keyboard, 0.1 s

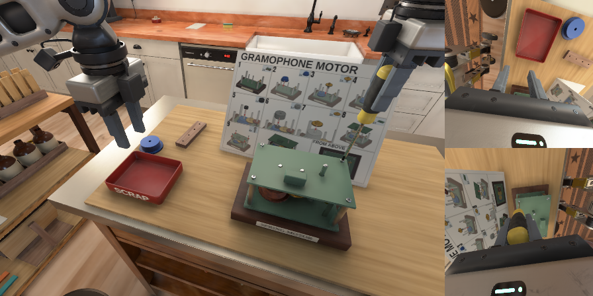R 264 168 324, 0 100 0, -19 0 -98, 29. L -170 233 309, 1 100 0, 30 0 96, 38. Base. Head 18 41. Camera 456, 0 66 76, 100 0 0

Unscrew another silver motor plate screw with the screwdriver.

R> w1 q13 x10
